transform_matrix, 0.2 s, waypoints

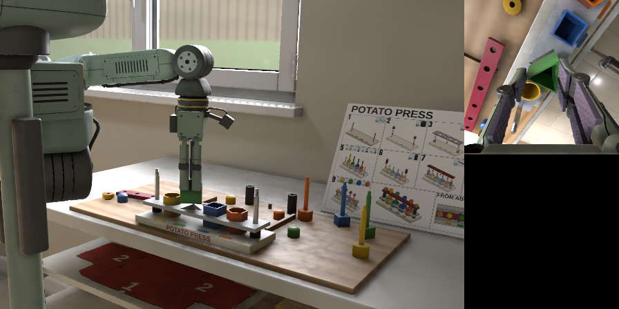R 545 -8 921, 0 0 -100, -81 -59 0, 40. Base. Camera -202 -748 1184, 75 63 -19, 65 -76 3
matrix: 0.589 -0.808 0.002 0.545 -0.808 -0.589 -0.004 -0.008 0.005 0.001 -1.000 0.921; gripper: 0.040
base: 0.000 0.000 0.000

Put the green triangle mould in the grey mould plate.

matrix: 0.588 -0.809 0.003 0.545 -0.809 -0.588 -0.005 -0.008 0.005 0.001 -1.000 0.911; gripper: 0.033
base: 0.001 0.000 0.000
